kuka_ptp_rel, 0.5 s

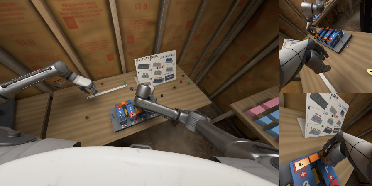R joints 34 15 -65 104 0 -107 96, 546 -15 125, 0 0 -100, 90 -44 0, 13, tips 16 33 134, 26 70 136, 6 55 131, -11 47 60. L joints 21 77 -32 108 110 -65 -67, 485 402 193, 0 0 -100, -3 100 0, 28, tips 15 -28 135, 26 -73 135, 6 -72 135, -11 -43 71. Torso joints 924. Base. Head 5 55. Camera 125 9 762, 57 5 -82, 9 -100 0

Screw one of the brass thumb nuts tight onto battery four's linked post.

R: PTP_REL {A1 0.00, A2 0.02, A3 0.00, A4 -0.04, A5 -0.01, A6 0.06, A7 0.01}
R: GRIP(26.6)
R: SET_thumb({thumb_x -2.5, thumb_y -9.6, thumb_z 0.3})
R: SET_index({index_x 0.0, index_y 7.5, index_z 0.4})
R: SET_middle({middle_x 1.1, middle_y 18.4, middle_z 3.3})
R: SET_ring({ring_x 0.0, ring_y -2.1, ring_z 6.0})
L: PTP_REL {A1 -0.06, A2 0.06, A3 0.03, A4 0.10, A5 0.01, A6 0.06, A7 0.02}
L: GRIP(28.8)
